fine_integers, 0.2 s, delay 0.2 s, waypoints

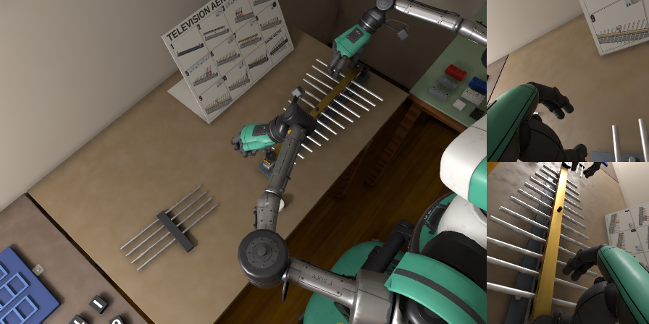R 555 -348 886, 0 1 -100, 29 96 1, 48, tips 13 22 123, 23 85 126, 6 84 125, -10 40 66, -21 39 60. L 579 54 886, 0 0 -100, -89 -46 0, 47, tips 19 -22 124, 24 -84 125, 6 -84 125, -10 -41 66, -22 -39 60. Base. Camera 231 502 1835, 32 -37 -87, -76 -66 0
55485,-34849,88635,-4629,-31022,-96,4785,1267,2160,12317,2342,8465,12554,623,8425,12541,-999,4000,6579,-2101,3916,5977,57913,5391,88643,26792,-16351,10,4710,1925,-2187,12363,2403,-8402,12539,587,-8392,12518,-1021,-4068,6633,-2154,-3881,5960,0,0,0

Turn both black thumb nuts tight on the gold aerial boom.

54868,-36364,88571,-4778,-30971,-59,6169,1144,686,12436,2324,8487,12559,624,8353,12540,-1003,4002,6583,-2150,3918,5988,56483,4712,88652,26788,-16395,-29,6065,1751,-762,12459,2402,-8418,12539,585,-8408,12521,-1027,-4073,6578,-2128,-3879,5966,-87,27,5
